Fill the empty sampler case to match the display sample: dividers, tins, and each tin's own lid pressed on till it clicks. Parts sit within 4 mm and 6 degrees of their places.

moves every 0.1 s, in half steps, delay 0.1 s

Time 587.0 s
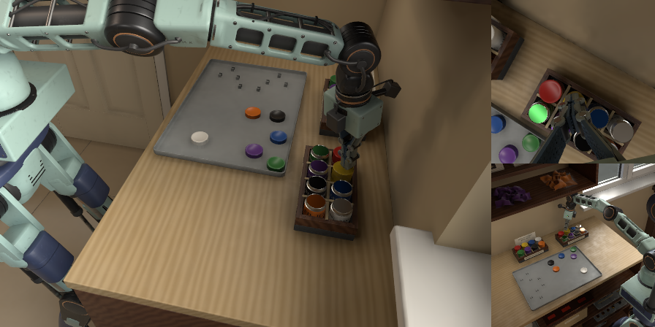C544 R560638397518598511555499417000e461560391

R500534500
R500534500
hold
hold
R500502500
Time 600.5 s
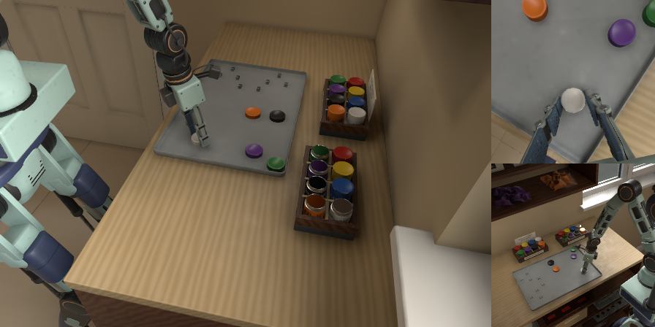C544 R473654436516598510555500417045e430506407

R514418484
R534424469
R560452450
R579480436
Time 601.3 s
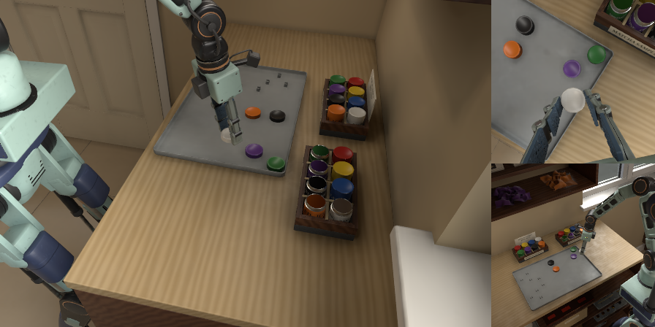C544 R496635416515598511556501417045e425506385

R586498427
R584498429
R584496431
R588496428
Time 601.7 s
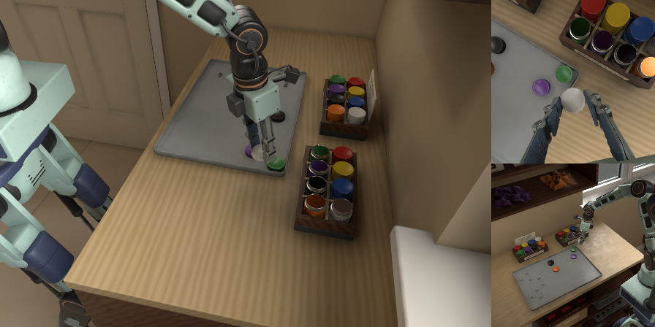C544 R515635401516598511556501417045e432516375

R588498428
R586498429
R586496429498500498500
R584496431
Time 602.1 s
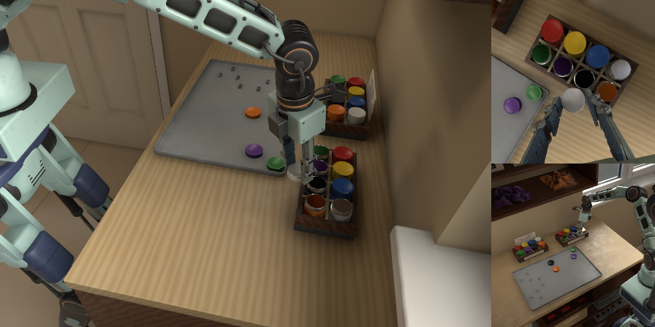C544 R534634385515598511556501417045e440530370

R577498436
R569498443
R559502452
R537516471
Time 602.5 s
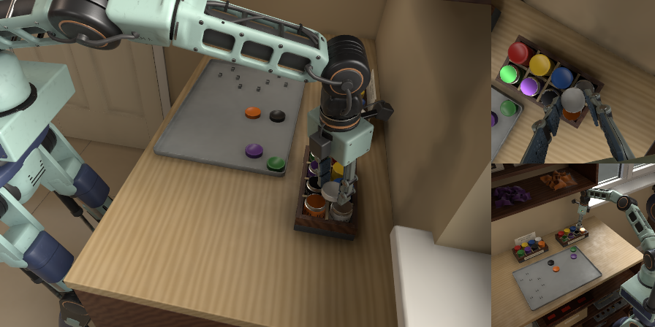C544 R549634372515598511556501417045e451549373

R519522488
R509512495
hold
hold
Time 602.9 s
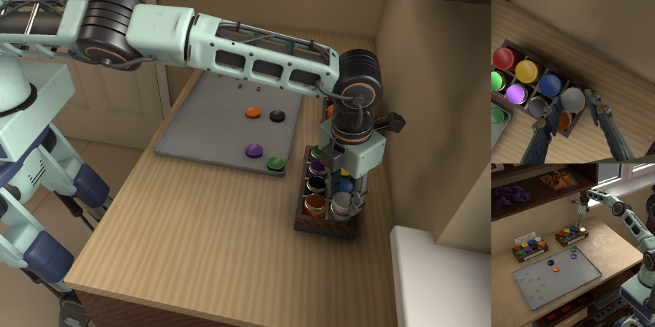C544 R553637369516598511556500417045e456559376

R500504500
R500510500
R500512500
R500510500
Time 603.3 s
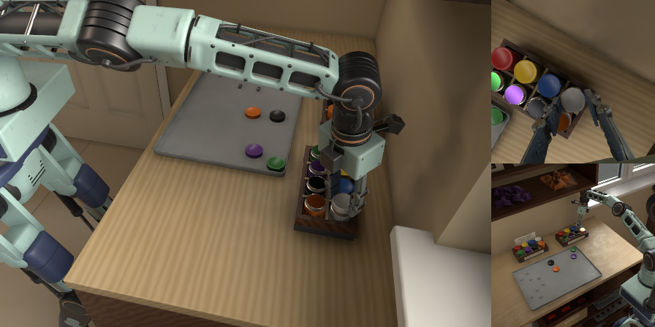C544 R553638369516598510556500417045e456559376

R500506500
hold
hold
hold
R500500500500500500510
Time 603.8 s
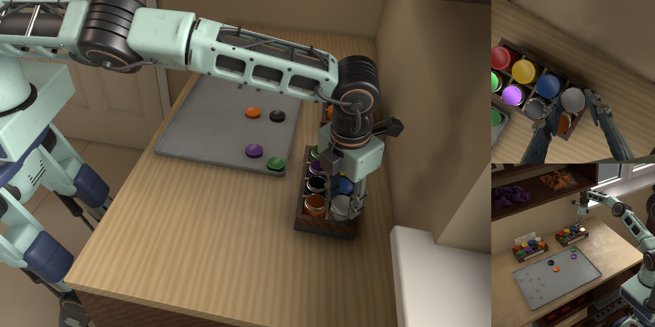C544 R553640369516598510556500417045e456560376

R500500500500500500507
hold
hold
R500492500
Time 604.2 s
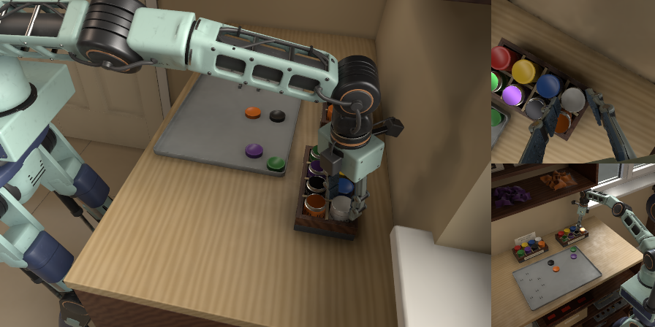C544 R553640369516598510556500417052e456560376

R500476500
R504472503502500498468
R511486507503500496500
R513498506
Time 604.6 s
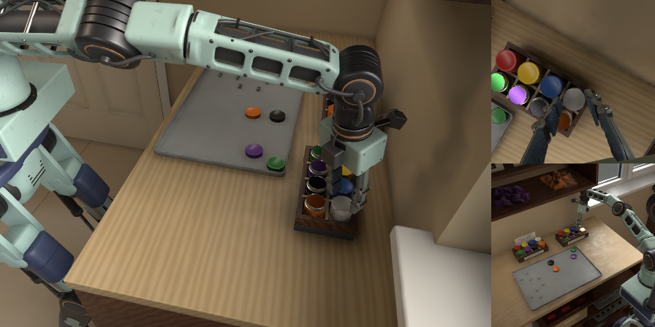C544 R554635369517598511556500417041e456558376

hold
hold
R500500500
R500500500500500500480
hold
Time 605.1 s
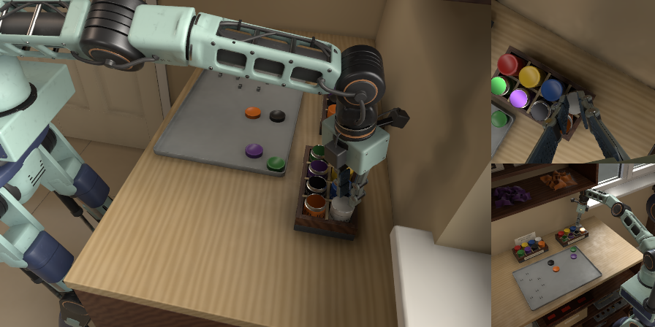C544 R555635370518598512555500417020e456560377

hold
hold
hold
hold
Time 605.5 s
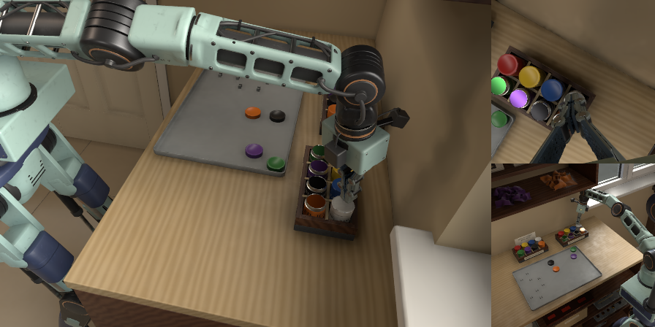C544 R555635370518598512555500417000e456560377

R500504500
R502510500
R502516500
R500516500
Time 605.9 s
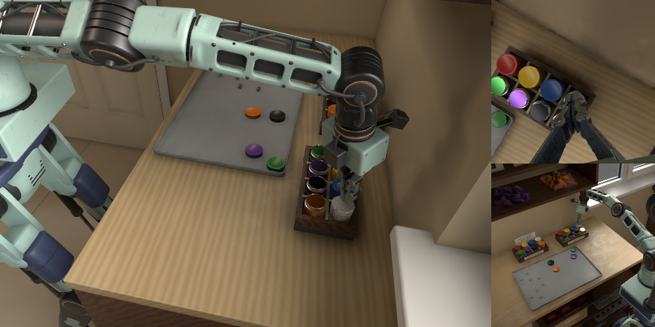C544 R555636370518598512555500417000e456560377

R500510500
R500506500
hold
hold
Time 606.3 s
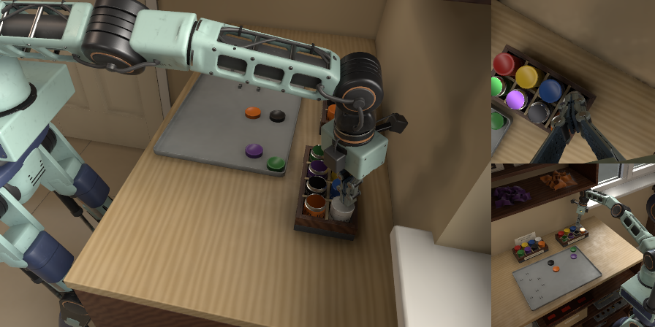C544 R555638370518598512555500417000e457561377

R500514500
R500520500
R500528500
R500534500
R500534500
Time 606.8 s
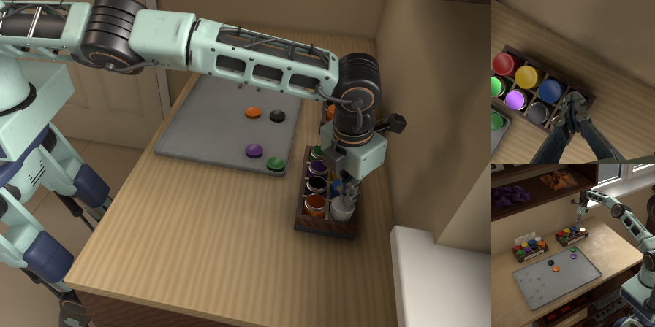C544 R555638370519598512555499417000e457561377

hold
hold
R500502500
R497474504500498502540
R483454522498488502540
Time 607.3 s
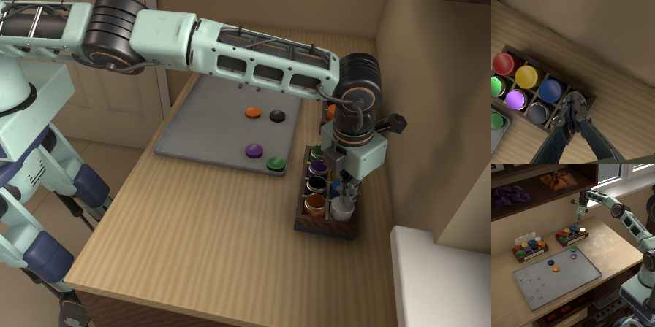C544 R555638370518598512556500417000e457561377

R465446543497478504540e478434489
R455476558495470507540e479438491
R452504565493468509537e481452496
R450516567493466509500e486462502
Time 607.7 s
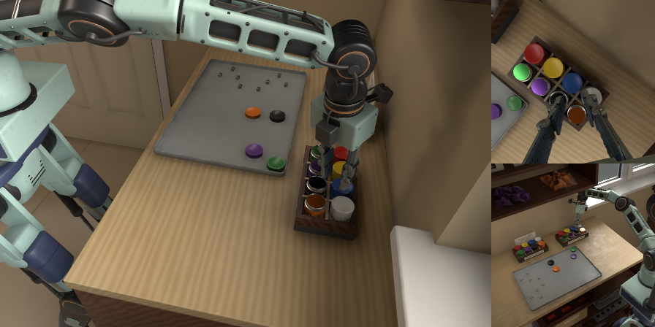C544 R548631380513599511569499428042e453549375

R450514567493466507500
R448516569493466507500
R450514567493468507500
R452514567493468507500
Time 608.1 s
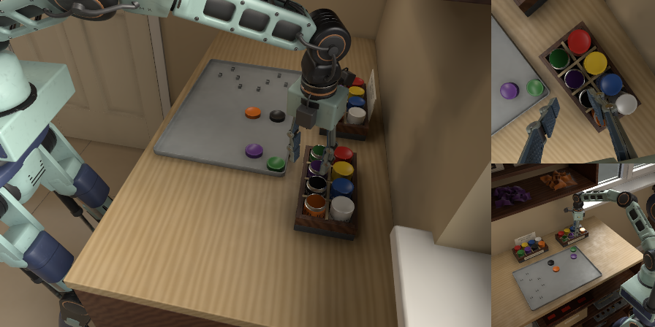C544 R537634394506600508585499447058e449540377

R450516567493466505500
R450522567491466505500
R453528562493468505500
R469540542494478503500
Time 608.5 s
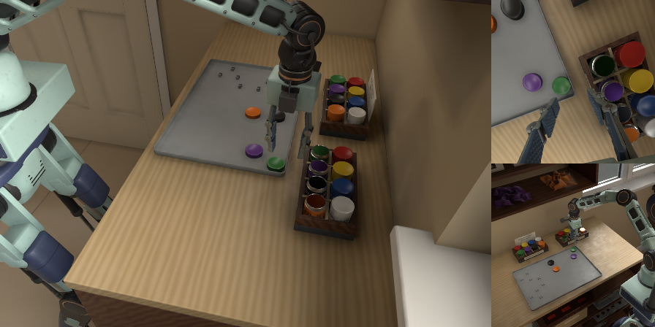C544 R526638409501600502595499470058e448534381

R485544522498490500500
R495530507500496500500
hold
hold
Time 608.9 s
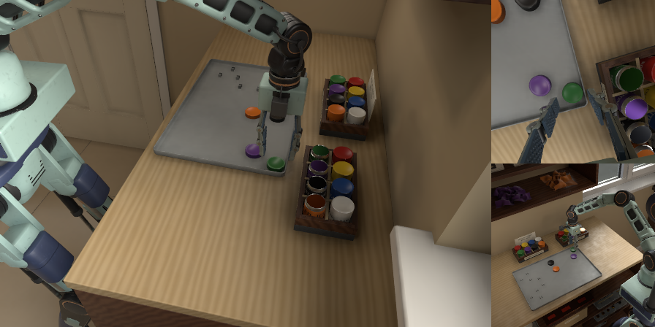C544 R523645413501600500598499478058e450535384

hold
R502530502
R502556504
R502548502
R502520500500500500460
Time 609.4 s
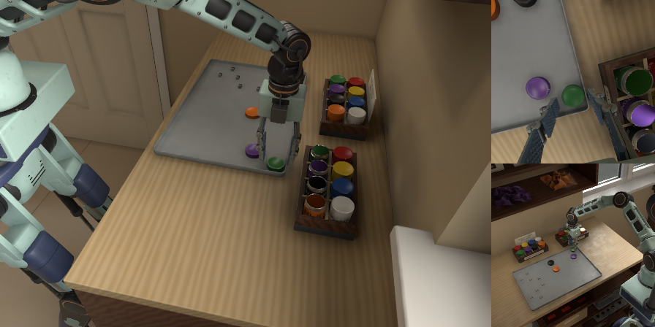C544 R523649413500600500598500478058e451538384

R500506498500500500460
R500504500500500500460
R498504500500500500460
R496504500500500500460
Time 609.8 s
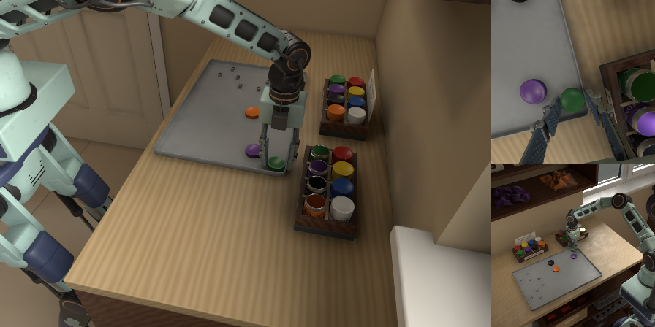C544 R524654413501600500598500478049e452540385

R496504500500500502460
R496504500500500502460
hold
hold
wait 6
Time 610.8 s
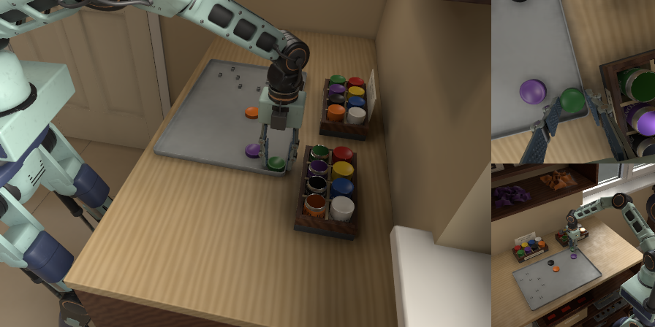C544 R524654413501600500598499478048e452539385

hold
hold
hold
hold
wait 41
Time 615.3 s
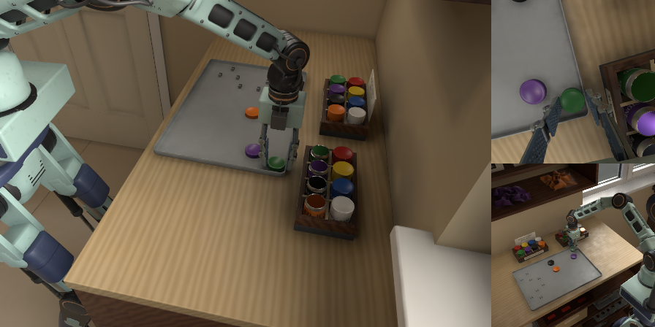C544 R524654413501600500598499478048e452539385

hold
hold
hold
hold
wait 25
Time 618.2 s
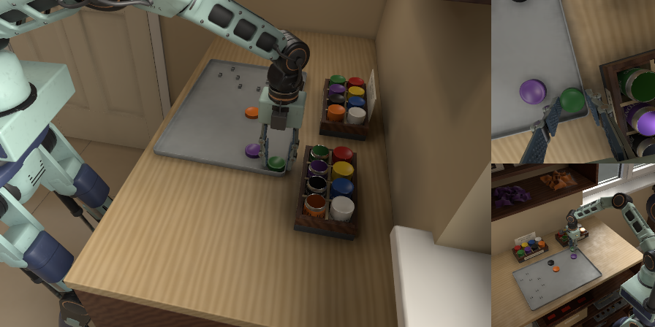C544 R524654413501600500598499478048e452539385

hold
hold
hold
hold
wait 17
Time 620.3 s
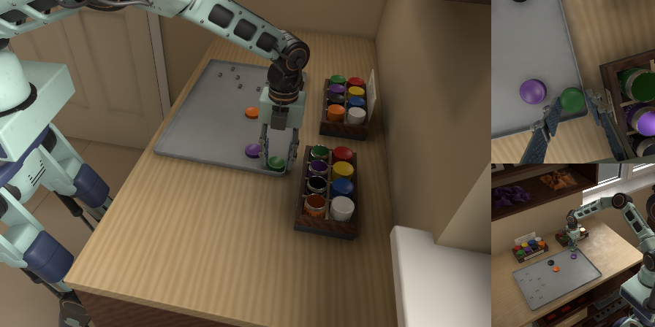C544 R524654413501600500598499478048e452539385

hold
hold
hold
hold
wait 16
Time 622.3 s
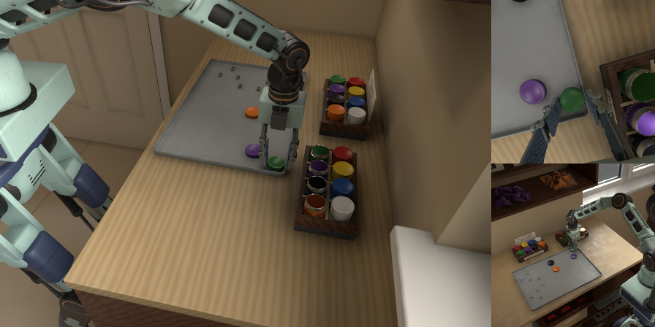C544 R524654413501600500598499478048e452539385

hold
hold
hold
hold
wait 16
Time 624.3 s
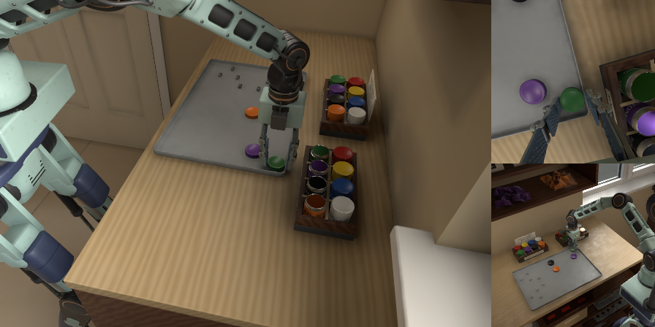C544 R524654413501600500598499478048e452539385

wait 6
R496504500500500502510
R496504500500500502509
hold
R500500500
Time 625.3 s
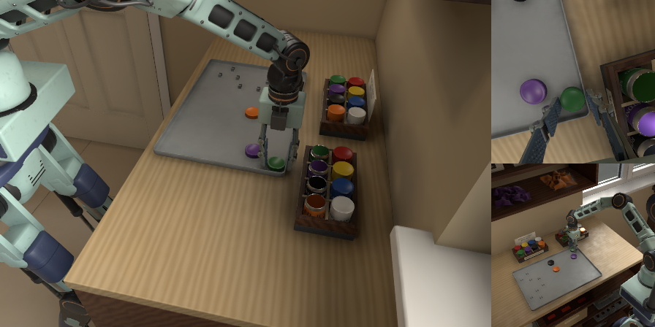C544 R523654414501600500598499478055e452540384

R500492500
R500474500e495492495
R500466500500496500500
R498476502500482500500
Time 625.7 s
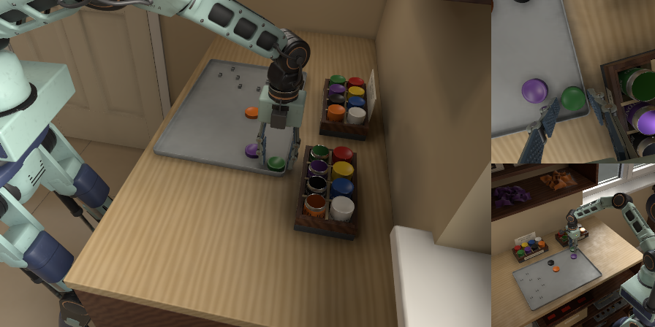C544 R523652414500600500598500478057e452539384

R497490504500470500500
R499498504500466500500
R498500502498466500500
R496500502498464502500
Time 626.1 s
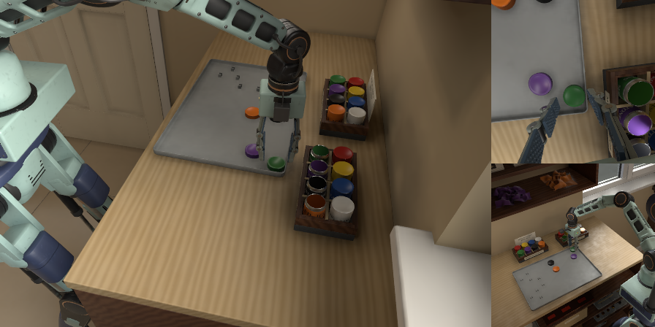C544 R523649414501600500600499497057e451538383

R497500504500464502494
R499500504500464500500
R496500502500466500500
R497500504500466500500
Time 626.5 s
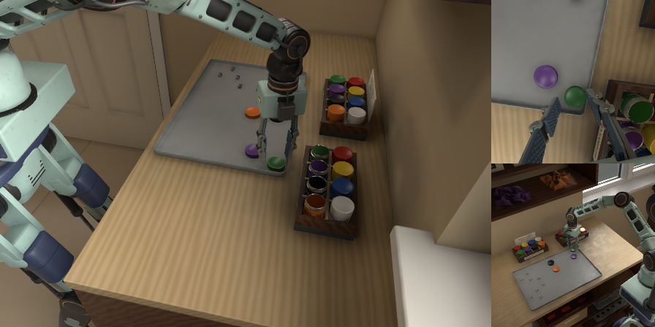C544 R522649415500600500597500524051e451539382

R499500504500466500500
R499500504500466500500
R496500502500466500500e499508488
R496500502500466500500
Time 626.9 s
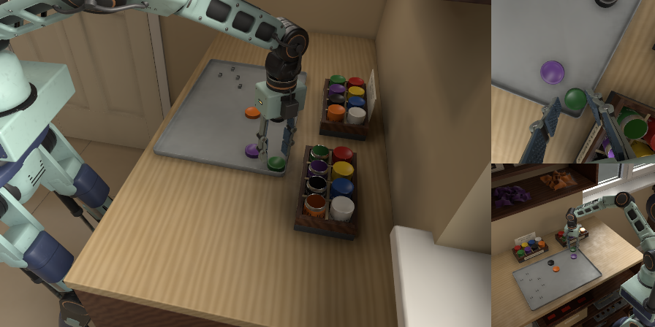C544 R522648416500600500588500548051e451539380

R496500502500468500500
R499500504500474500500
R498500502500482500500
hold
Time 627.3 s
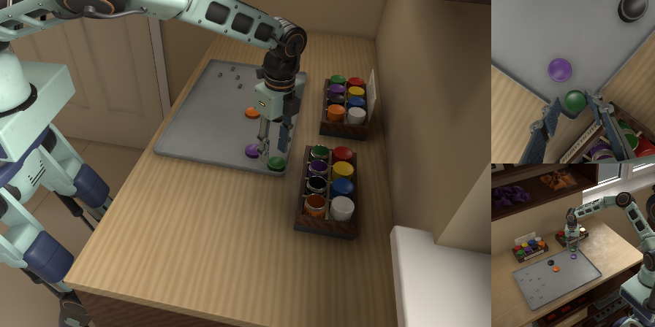C544 R521648416500600500574500567051e451541379

R500500500500498500500
hold
hold
R500512500
R502522498
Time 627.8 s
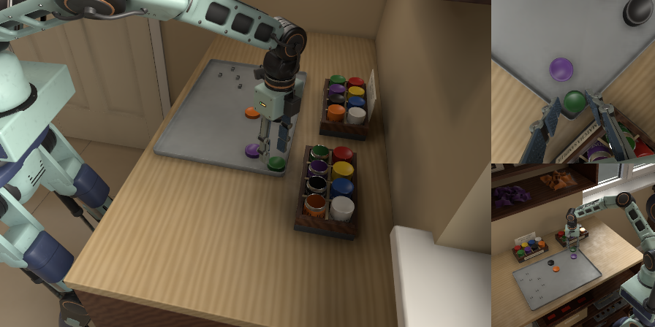C544 R521648416500600500572500570051e450541378

R502526498
R502524500
hold
R500504500
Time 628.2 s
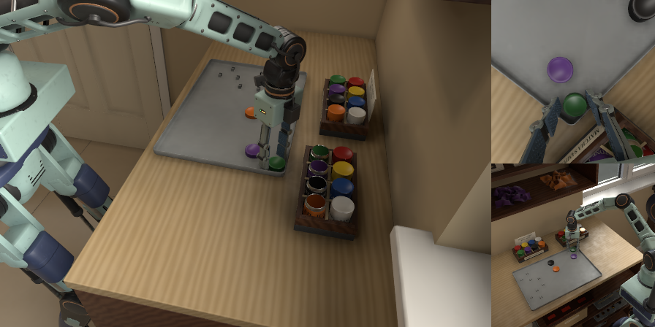C544 R521653416500600500572500570051e452544379

hold
R500500500500500500492
hold
hold
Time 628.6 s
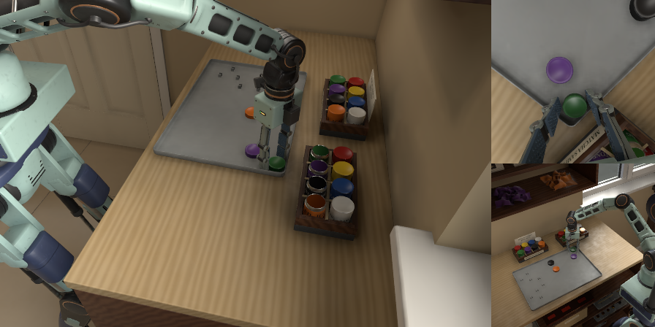C544 R521654416500600500572500570051e452544379

hold
R496500502
R491500509500500500497
R488500516
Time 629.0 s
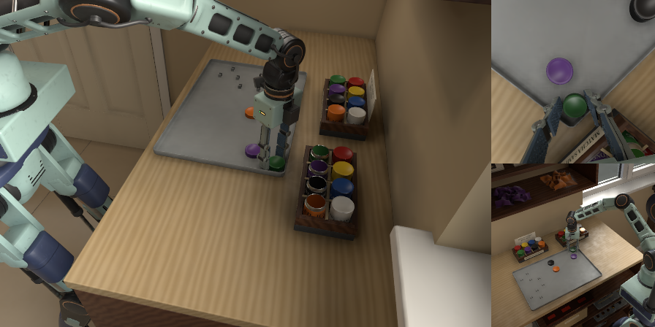C544 R521654417500600500572500570046e452544379

R486500518
R490500513500500500509
hold
R500500502
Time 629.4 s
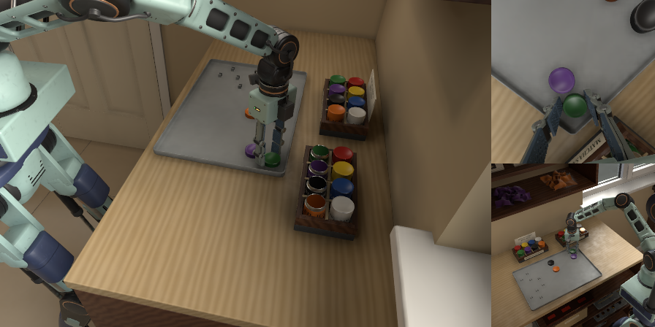C544 R518654420500600500572500570046e452542380

hold
R503500496
R512500486
R514500484
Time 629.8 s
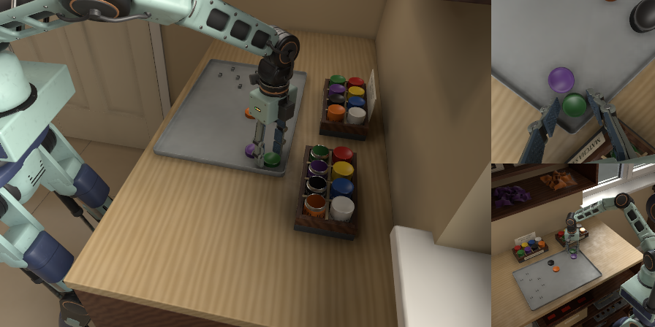C544 R519654419500600500572500570055e452542380

hold
hold
hold
R502502500500500500460
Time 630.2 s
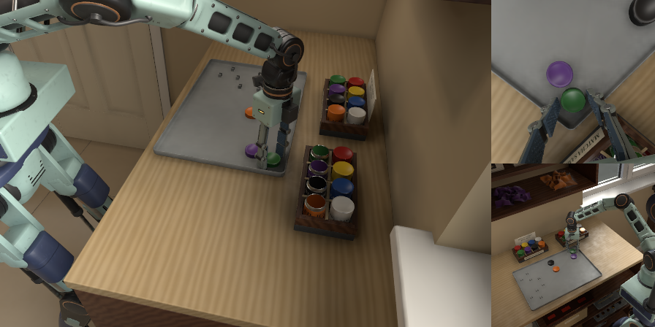C544 R520654418500600500572500570055e452543379

R502502500500500500460
R500502500500500500460
R498500500500500500460
R500500500500500500490
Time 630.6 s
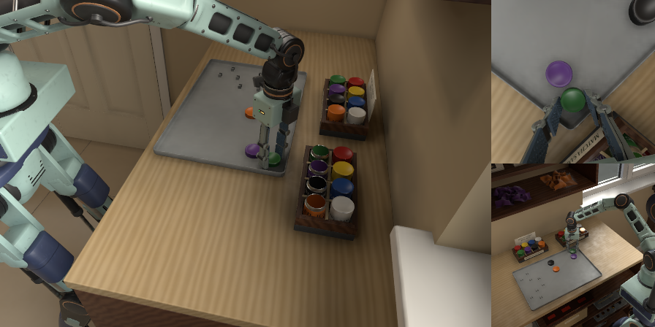C544 R521654418500600500572500570046e452544379

R500500500500500500490
R500500500500500500490
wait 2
R500468500
R502436500500504500500e485470496
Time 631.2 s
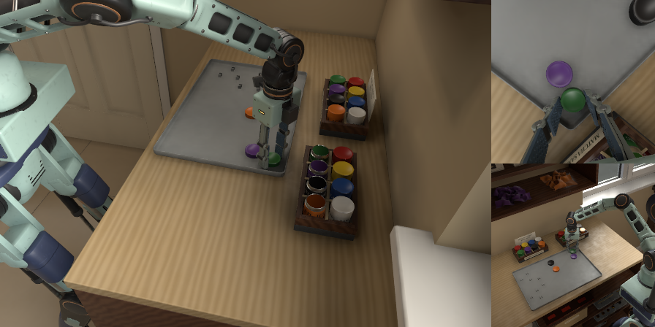C544 R520654418500600500572500570045e452543379

R508428499500516500500e488472500
R516446496500528502500
R520470496500534502500
R522486497500538500500
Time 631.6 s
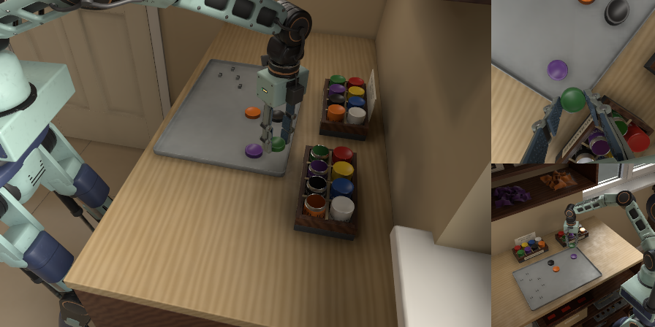C544 R522641417500600500579500561045e450538380

R522494497500540498500
R522496495500538498500
R522496495500536500500
R522494495500536500500
